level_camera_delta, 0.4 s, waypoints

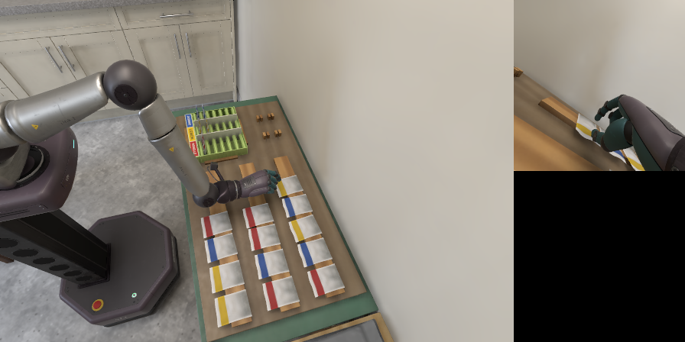R 81 744 457, 64 73 22, 70 -68 23, 5, tips 16 39 124, 21 71 126, 6 46 63, -10 43 56, -21 42 51. Base. Camera 808, 3 82 57, 100 -3 0

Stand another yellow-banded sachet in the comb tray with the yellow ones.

R500502499501501498499t500501500m500500500r500499500l500500500 B500500500
